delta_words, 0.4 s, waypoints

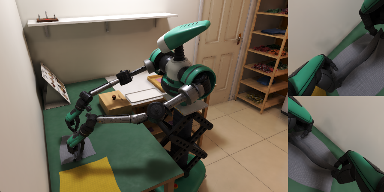R -434 765 1000, -1 100 0, -86 -1 -52, 0, tips 16 38 124, 18 53 125, 7 45 63, -10 43 56, -22 42 51. L -370 785 831, 0 100 0, 96 0 27, 16, tips 15 -25 124, 16 -68 125, 6 -43 74, -10 -40 66, -21 -39 59. Base. Camera 815, 0 47 88, 100 0 0

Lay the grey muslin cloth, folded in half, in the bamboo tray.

R right 0t500515495i502486494m500500500r500500500l500500500 L down 12 near 1 tipaway 0 open 1t500501500i500499500m499500500r500500500l499500500 B500500500
